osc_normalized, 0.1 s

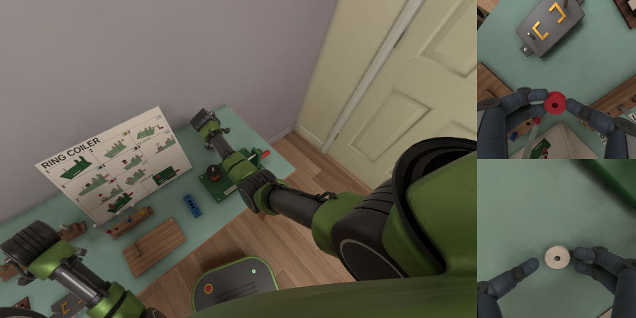R 700 -100 9, 0 0 -100, -87 50 0, 47, tips 0 -32 130, 12 31 131, -12 32 131. L 348 447 87, -5 0 -100, 45 89 -3, 21, tips 0 19 129, 12 -19 130, -12 -19 130. Base. Camera 100 -21 792, 51 -17 -84, -32 -95 0

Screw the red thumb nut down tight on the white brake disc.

[0.002, -0.001, -0.003, 0.000, 0.000, 0.000, 0.26, 0.000, 0.000, 0.000, 0.000, 0.000, 0.000, 0.000, 0.000, 0.000, 0.000, 0.000, 0.000, 0.000, 0.000, 0.000, 0.90, 0.000, 0.000, 0.000, 0.000, 0.000, 0.000, 0.000, 0.000, 0.000, 0.000, 0.000, 0.000]
